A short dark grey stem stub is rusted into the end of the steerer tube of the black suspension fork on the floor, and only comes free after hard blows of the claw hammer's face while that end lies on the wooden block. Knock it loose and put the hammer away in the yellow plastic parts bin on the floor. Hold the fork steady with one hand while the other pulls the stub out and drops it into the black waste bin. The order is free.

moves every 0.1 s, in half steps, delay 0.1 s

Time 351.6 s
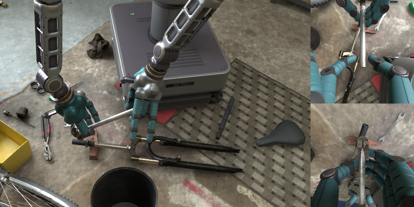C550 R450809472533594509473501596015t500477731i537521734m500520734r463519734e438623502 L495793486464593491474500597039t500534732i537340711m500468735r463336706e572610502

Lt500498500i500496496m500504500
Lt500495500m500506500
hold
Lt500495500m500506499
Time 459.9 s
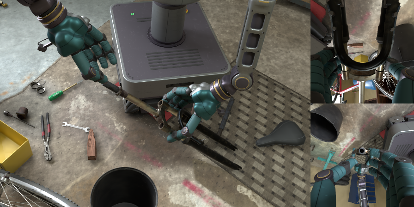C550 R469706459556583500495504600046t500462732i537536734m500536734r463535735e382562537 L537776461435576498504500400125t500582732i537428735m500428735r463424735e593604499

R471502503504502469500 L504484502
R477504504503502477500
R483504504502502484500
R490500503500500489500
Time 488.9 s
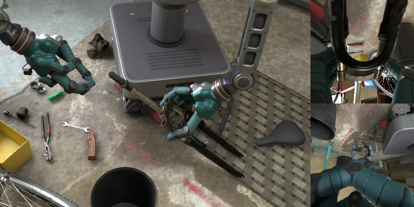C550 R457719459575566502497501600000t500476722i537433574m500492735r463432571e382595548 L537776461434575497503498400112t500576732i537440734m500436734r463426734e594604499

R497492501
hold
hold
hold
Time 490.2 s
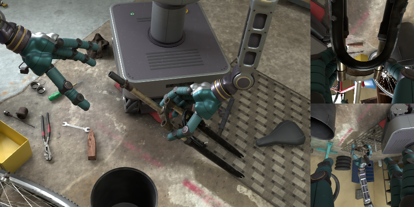C550 R455718459575566503496500600193t500380733i537650719m500601743r463652717e382594547 L537776461434575497503498400112t500576732i537440734m500436734r463426734e594604498

Rt500501500i500509492m500514494r500506494
Rr500514488
Rt500501500m500505497
Rm500501499r500510491
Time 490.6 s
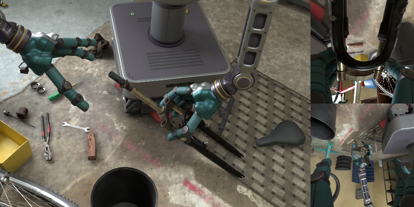C550 R455718459575566502497500600202t500378732i537663707m500618736r463659711e382594548 L537776461434575497503498400112t500576732i537440734m500436734r463426734e594604498

Rt500501500m500500499r500502498
Rr500499501
hold
Rm500499500
Rt500501500m500499500
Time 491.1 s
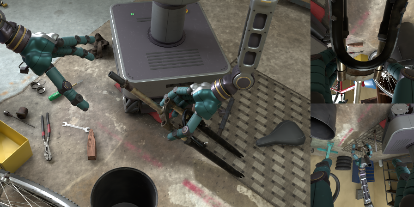C550 R455718459575566502497500600202t500380732i537664707m500618735r463665706e382594548 L537776461434575497503498400112t500576732i537440734m500436734r463426734e594604498

Rt500504500m500496500
R504490502494496504500t500509500m500492500
R508484501486492507500t500512500m500489500
R513478499477488510500t500511500m500489500
R513474499473486513500t500508499m500490499
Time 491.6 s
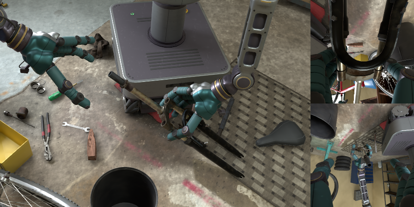C550 R456717459574568501494505600192t500388732i537664707m500609735r463664706e381592549 L537776461434575497503498400112t500576732i537440734m500436734r463426734e594604498

R515472500470486516500t500507499m500490499
R514470502470486516500t500506499m500490499
R516470502469484513500t500506500m500488500
R515472500469484513500t500507500m500488500
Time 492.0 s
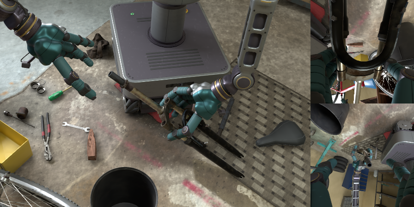C550 R458713458566575494482524596169t500398732i537664707m500595734r463664706e377584553 L537776461434575497503498400112t500576732i537440734m500436734r463426734e594604499

R515472500471484514500t500508500m500487500
R516472502471486514500t500509500m500488500
R516472502471486514500t500509500m500489500
R516474502469484513500t500509500m500494500e493466512
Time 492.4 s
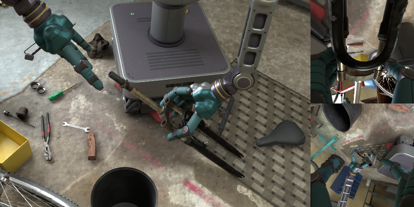C550 R461708458559579484468541585145t500407732i537664707m500580734r463664707e374576557 L537776461434575497503498400112t500576732i537440734m500436734r463426734e594604499

R515472500469484513500t500509500m500496500
R516474502471484514500t500510500
R516474502471484514500t500510500
R516474502471486514500t500500501m500495500r500499500
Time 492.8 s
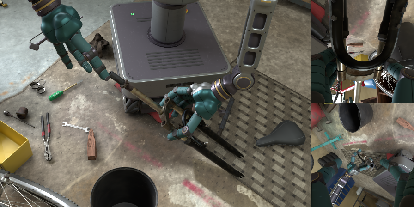C550 R464704457553580473454554570129t500416732i537664707m500574734r463664707e373567559 L537776461434575497503498400112t500576732i537440734m500436734r463426734e594604499

R516474502473486513500t500505501i500494505m500486500r500496503
R516476502476486512500t500502500i500500499m500500501r500500499
R517480507478488511500t500505499i500501499m500504500
R515482506481490510500t500503499r500503498
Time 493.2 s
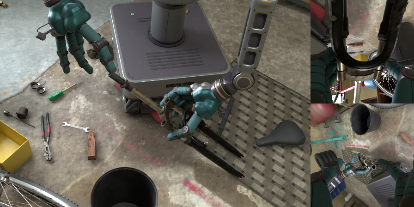C550 R466700457549579462441562552116t500421733i537660710m500565735r463661709e374554554 L537776461434575497503498400112t500576732i537440734m500436734r463426734e594604499

R511482505482492508500
R510482502479490509500t500501500
R513480499477488510500
R514478497471486512500
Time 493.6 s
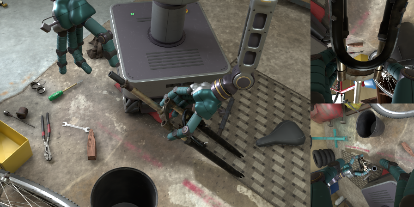C550 R468697457547576455434564539120t500424732i537664706m500573734r463665706e372561564 L537776461434575497503498400112t500576732i537440734m500436734r463426734e594604499

R515474500469486513500
R514474502466486514500
R514476502467486512500
R514478502469486513500
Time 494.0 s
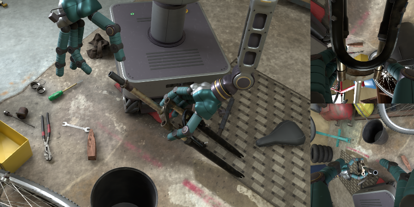C550 R471692456545571445424562518120t500424732i537664706m500573734r463664706e370576579 L537776461434575497503498400112t500576732i537440734m500436734r463426734e594604499

R514478502469486513500
R517480505469486513500
R520488510467486512500
R524498514467486512500
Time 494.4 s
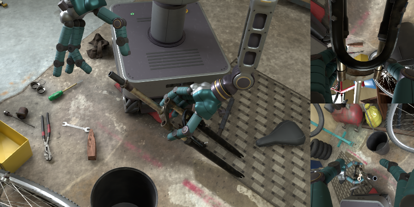C550 R474688456544563436417555496120t500424732i537664706m500573734r463664706e372587591 L537776461434575497503498400112t500576732i537440734m500436734r463426734e594604499

R530510523469486513500
R535520530469486513500
R539532536469486513500
R543542542471486512500
